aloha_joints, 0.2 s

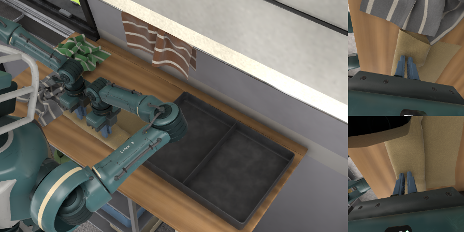R joints 103 16 -109 107 98 -71 -2, 378 -10 28, 0 1 -100, 100 -1 0, 8. L joints 109 33 -117 117 97 -68 -12, 384 111 28, 1 -1 -100, 100 -1 1, 8. Torso joints 319. Base. Camera -255 -763 1290, 51 38 -78, 60 -80 0
[1.905, 0.573, -2.046, 2.036, 1.700, -1.187, -0.207, 0.07, 1.802, 0.277, -1.907, 1.867, 1.715, -1.244, -0.029, 0.07, 0.319, 0.000, 0.000, 0.000]

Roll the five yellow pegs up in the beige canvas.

[1.905, 0.577, -2.048, 2.062, 1.690, -1.183, -0.185, 0.08, 1.802, 0.278, -1.908, 1.892, 1.708, -1.240, -0.005, 0.08, 0.319, 0.000, 0.000, 0.000]
